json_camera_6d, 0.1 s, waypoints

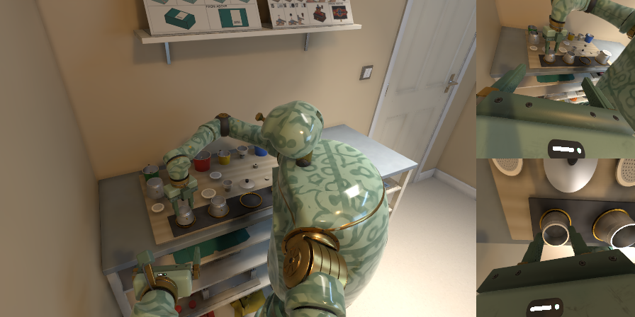R -201 186 1003, 1 84 54, 76 -35 54, 49. L -160 234 655, -7 -24 97, 100 -6 6, 110. Base. Camera 1637, 0 -85 -53
{"right": {"position": [-0.201, 0.186, 1.003], "rotation": [-0.647, -0.405, 0.646, 0.763, -0.350, 0.544], "gripper": 0.049}, "left": {"position": [-0.160, 0.234, 0.655], "rotation": [-0.044, -0.970, -0.240, 0.997, -0.059, 0.057], "gripper": 0.110}, "base": [0.000, 0.000, 0.000]}

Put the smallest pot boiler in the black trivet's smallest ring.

{"right": {"position": [-0.201, 0.195, 1.008], "rotation": [-0.646, -0.413, 0.642, 0.763, -0.345, 0.546], "gripper": 0.039}, "left": {"position": [-0.160, 0.233, 0.656], "rotation": [-0.052, -0.967, -0.247, 0.996, -0.068, 0.054], "gripper": 0.110}, "base": [0.000, 0.000, 0.000]}
